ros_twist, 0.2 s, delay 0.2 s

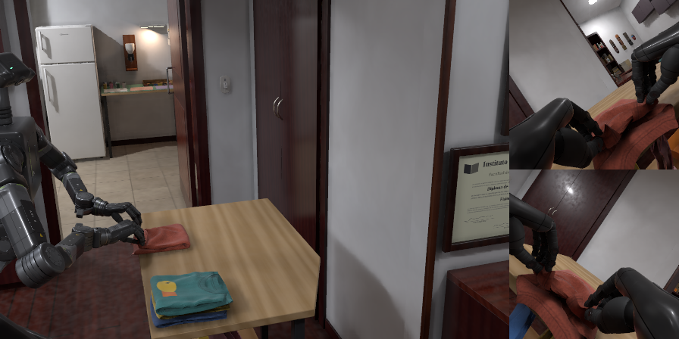R 384 -41 47, 55 34 -76, 71 29 64, 0, tips 15 43 125, 22 55 127, 2 49 125, -13 47 122, -28 49 109. L 381 85 46, 57 -31 -76, -72 26 -64, 0, tips 17 -45 122, 22 -59 126, 4 -54 125, -13 -50 121, -27 -52 109. Base. Camera 376 -1821 834, 23 93 -30, 97 -25 -3

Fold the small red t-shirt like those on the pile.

right_twist: {linear: {x: -0.001, y: -0.005, z: 0.001}, angular: {x: 0.00, y: 0.00, z: 0.00}}
right_gripper: {position: 0.000}
right_thumb: {thumb_x: 0.000, thumb_y: 0.000, thumb_z: 0.000}
right_index: {index_x: 0.000, index_y: 0.000, index_z: 0.000}
right_middle: {middle_x: 0.000, middle_y: 0.000, middle_z: 0.000}
right_ring: {ring_x: 0.000, ring_y: 0.000, ring_z: 0.000}
right_little: {little_x: 0.000, little_y: 0.000, little_z: 0.000}
left_twist: {linear: {x: 0.000, y: 0.000, z: 0.000}, angular: {x: 0.00, y: 0.00, z: 0.00}}
left_gripper: {position: 0.000}
left_thumb: {thumb_x: 0.000, thumb_y: 0.000, thumb_z: 0.000}
left_index: {index_x: 0.000, index_y: 0.000, index_z: 0.000}
left_middle: {middle_x: 0.000, middle_y: 0.000, middle_z: 0.000}
left_ring: {ring_x: 0.000, ring_y: 0.000, ring_z: 0.000}
left_little: {little_x: 0.000, little_y: 0.000, little_z: 0.000}
cmd_vel: {linear: {x: 0.000, y: 0.000}, angular: {z: 0.00}}
